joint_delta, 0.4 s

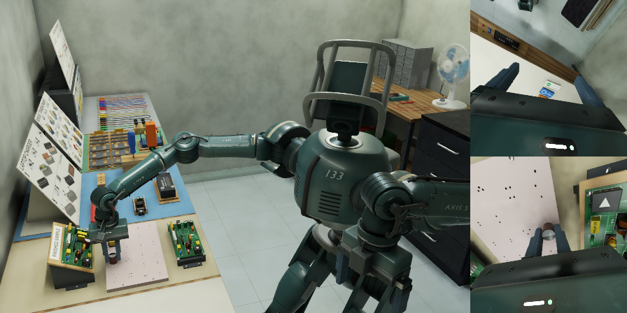R joints 91 38 -113 50 -74 73 -63, 595 -373 22, 0 1 -100, 96 -29 0, 24. L joints -4 121 25 108 125 -97 28, 350 366 317, 0 0 -100, 0 100 0, 110. Torso joints 353. Base. Camera 869 710 865, -51 -75 -43, -83 56 0

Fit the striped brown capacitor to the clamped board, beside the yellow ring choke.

R557560494620480522557491 L501500500501500500500500 B500500500
